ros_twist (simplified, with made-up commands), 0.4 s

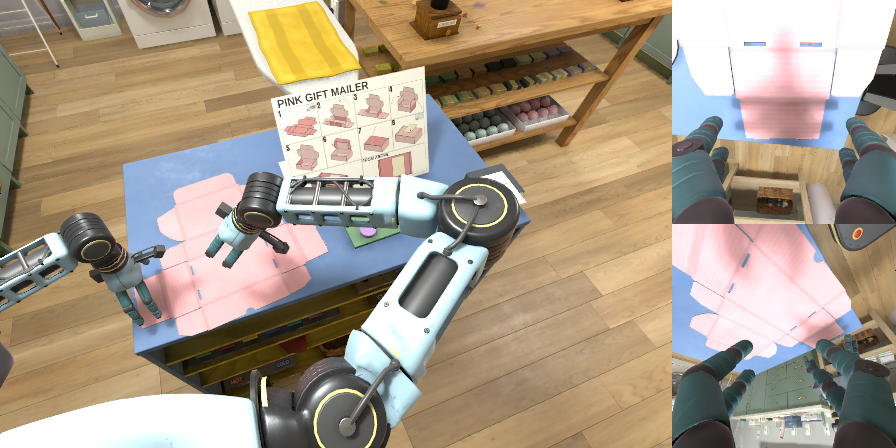R 450 -120 992, 31 39 -87, -79 62 0, 65, tips 19 -40 131, 19 41 131, -19 41 131, -19 -41 131. L 459 100 865, 0 0 -100, -98 -18 0, 112, tips 19 71 128, 19 -70 128, -19 -70 128, -19 70 128. Base. Camera 26 -212 1627, 53 -17 -83, -27 -96 2

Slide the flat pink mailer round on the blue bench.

right_twist: {linear: {x: 0.000, y: 0.000, z: 0.000}, angular: {x: 0.00, y: 0.00, z: 0.00}}
right_gripper: {position: 0.059}
right_thumb: {thumb_x: 0.000, thumb_y: 0.002, thumb_z: 0.000}
right_index: {index_x: 0.000, index_y: -0.004, index_z: 0.000}
right_middle: {middle_x: 0.000, middle_y: -0.004, middle_z: 0.000}
right_ring: {ring_x: 0.000, ring_y: 0.004, ring_z: 0.000}
left_twist: {linear: {x: 0.000, y: 0.002, z: -0.032}, angular: {x: 0.00, y: 0.00, z: 0.00}}
left_gripper: {position: 0.112}
left_thumb: {thumb_x: 0.000, thumb_y: 0.009, thumb_z: -0.003}
left_index: {index_x: 0.000, index_y: -0.011, index_z: -0.003}
left_middle: {middle_x: 0.000, middle_y: -0.011, middle_z: -0.003}
left_ring: {ring_x: 0.000, ring_y: 0.011, ring_z: -0.003}
cmd_vel: {linear: {x: 0.000, y: 0.000}, angular: {z: 0.000}}
